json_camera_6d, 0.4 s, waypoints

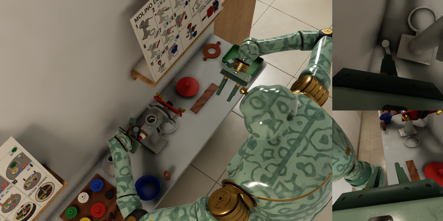R 235 -60 1585, -44 86 27, -79 -51 34, 41. L -140 112 1623, 14 -6 99, 81 59 -8, 0. Base. Camera 2315, -7 -47 -88
{"right": {"position": [0.235, -0.060, 1.585], "rotation": [-0.428, 0.069, -0.901, -0.790, -0.514, 0.336], "gripper": 0.041}, "left": {"position": [-0.140, 0.112, 1.623], "rotation": [0.575, -0.808, -0.130, 0.806, 0.587, -0.081], "gripper": 0.000}, "base": [0.000, 0.000, 0.000]}

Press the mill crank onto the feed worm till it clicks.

{"right": {"position": [0.235, -0.060, 1.585], "rotation": [-0.428, 0.069, -0.901, -0.790, -0.513, 0.336], "gripper": 0.041}, "left": {"position": [-0.139, 0.110, 1.638], "rotation": [0.575, -0.807, -0.132, 0.805, 0.587, -0.081], "gripper": 0.000}, "base": [0.000, 0.000, 0.000]}
